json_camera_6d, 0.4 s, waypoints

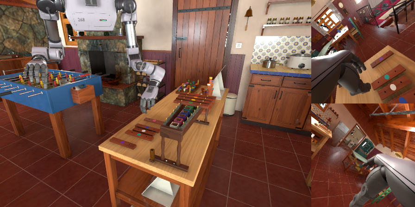R -532 -95 780, 17 98 -11, 41 -17 -90, 96, tips 15 -12 123, 26 105 124, 5 106 125, -16 106 122, -40 102 103. L -50 35 955, 0 93 37, 47 -33 82, 38, tips 15 -20 124, 23 -73 125, 5 -73 125, -11 -40 66, -27 -38 59. Base. Camera 574, -1 -92 -38
{"right": {"position": [-0.532, -0.095, 0.780], "rotation": [0.896, -0.103, 0.433, 0.413, -0.168, -0.895], "gripper": 0.096, "thumb": [0.015, -0.012, 0.123], "index": [0.026, 0.105, 0.124], "middle": [0.005, 0.106, 0.125], "ring": [-0.016, 0.106, 0.122], "little": [-0.040, 0.102, 0.103]}, "left": {"position": [-0.050, 0.035, 0.955], "rotation": [-0.884, -0.170, 0.436, 0.468, -0.330, 0.820], "gripper": 0.038, "thumb": [0.015, -0.020, 0.124], "index": [0.023, -0.073, 0.125], "middle": [0.005, -0.073, 0.125], "ring": [-0.011, -0.040, 0.066], "little": [-0.027, -0.038, 0.059]}, "base": [0.000, 0.000, 0.000]}

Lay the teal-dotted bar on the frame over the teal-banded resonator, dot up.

{"right": {"position": [-0.532, -0.095, 0.780], "rotation": [0.895, -0.105, 0.433, 0.413, -0.168, -0.895], "gripper": 0.096, "thumb": [0.015, -0.012, 0.123], "index": [0.026, 0.105, 0.124], "middle": [0.005, 0.106, 0.125], "ring": [-0.016, 0.106, 0.122], "little": [-0.040, 0.102, 0.103]}, "left": {"position": [-0.104, 0.159, 1.002], "rotation": [-0.883, -0.168, 0.438, 0.469, -0.331, 0.819], "gripper": 0.038, "thumb": [0.015, -0.021, 0.124], "index": [0.023, -0.073, 0.125], "middle": [0.005, -0.074, 0.125], "ring": [-0.012, -0.040, 0.066], "little": [-0.027, -0.038, 0.059]}, "base": [0.000, 0.000, 0.000]}
